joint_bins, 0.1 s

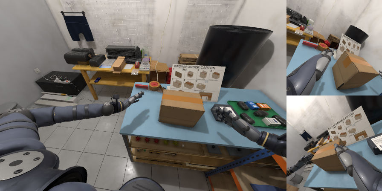R joints 40 84 -63 110 164 -27 -14, 467 -244 985, -8 93 -35, 100 6 -7, 30, tips 56 104 74, 26 143 97, 4 153 102, -18 145 98, -40 122 85. L joints 47 67 -75 116 -15 -9 157, 517 140 940, 16 -91 -38, -99 -16 -1, 30, tips 56 -104 74, 26 -144 97, 5 -153 102, -18 -145 97, -40 -121 88. Torso joints 683. Base. Head 17 43. Camera 129 24 1400, 70 22 -68, 30 -96 0

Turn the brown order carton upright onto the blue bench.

99 123 158 125 125 125 131 79 128 128 128 128 128 128 128 128 128 128 128 128 128 128 128 116 126 138 130 122 126 132 79 128 128 128 128 128 128 128 128 128 128 128 128 128 128 128 128 128 128 128 128 128
